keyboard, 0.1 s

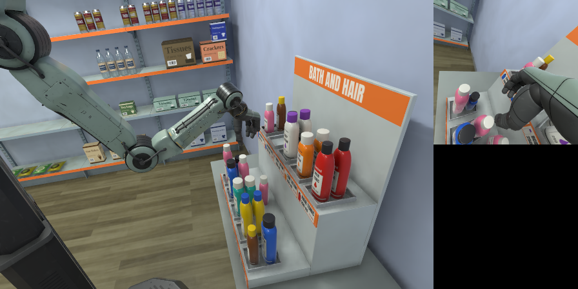R 67 469 838, -2 100 3, 60 -1 80, 55, tips 19 19 148, 30 93 150, 8 93 150, -13 48 79. Base. Camera 748, -6 50 86, 99 12 0

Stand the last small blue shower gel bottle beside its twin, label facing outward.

> a3 f8 w8 q4
